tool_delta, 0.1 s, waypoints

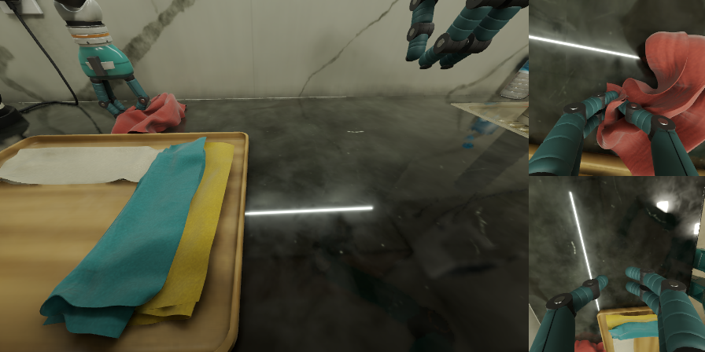R 188 26 246, 0 100 1, -2 1 -100, 24, tips 0 -21 146, 12 20 146, -12 20 146. L -333 185 437, -2 100 5, 98 1 18, 0, tips 0 9 146, 12 -6 147, -12 -10 146. Base. Head 0 42. Camera 1053, 0 67 74, 100 0 0

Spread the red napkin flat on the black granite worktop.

R500499500499501501501t500499500i500500500m500500500 L499498505501501499500t500496500i500505499m500503500 B499500500 E502498
